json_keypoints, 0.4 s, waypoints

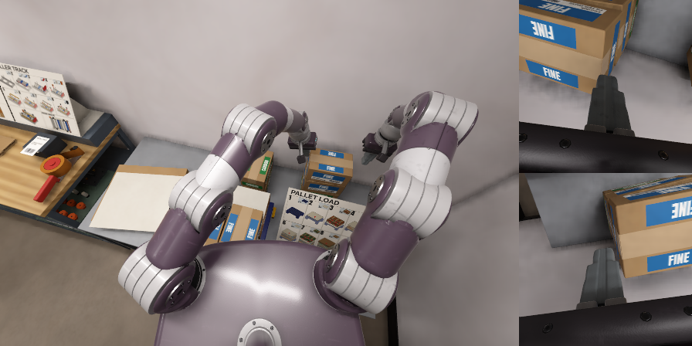R 487 -413 323, 2 7 -100, 21 97 8, 0. L 531 -193 319, 17 -35 -92, 29 91 -29, 0. Base. Head 0 58. Camera 18 -6 994, 52 0 -85, 0 -100 0
{"right": {"points": [484.7, -421.4, 443.1, 485.3, -422.4, 322.7, 489.5, -402.9, 324.2]}, "left": {"points": [510.5, -150.8, 429.2, 534.3, -183.4, 315.8, 528.5, -201.7, 321.6]}, "base": [0.0, 0.0, 0.000], "head": [-0.001, 1.013]}

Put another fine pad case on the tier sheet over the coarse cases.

{"right": {"points": [480.9, -419.8, 445.3, 481.7, -420.8, 324.9, 485.9, -401.3, 326.4]}, "left": {"points": [506.8, -149.2, 431.3, 530.9, -182.0, 318.0, 525.1, -200.2, 323.8]}, "base": [20.6, -6.2, 0.000], "head": [-0.003, 1.013]}
